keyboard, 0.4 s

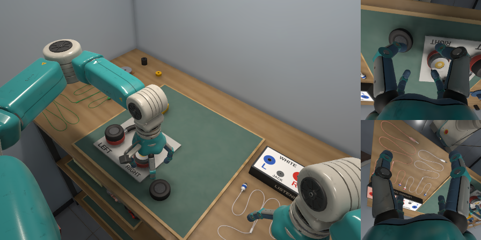R 206 481 162, 0 100 0, -57 0 82, 126, tips 0 -73 123, 72 0 123, 0 72 123, -72 0 123. L -58 575 417, -1 100 0, -98 -1 -20, 75, tips 0 45 123, 44 0 123, 0 -44 123, -44 0 123. Base. Camera 1458, 3 70 71, 100 -5 0

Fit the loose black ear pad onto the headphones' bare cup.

L> d25 f14 s41 q9
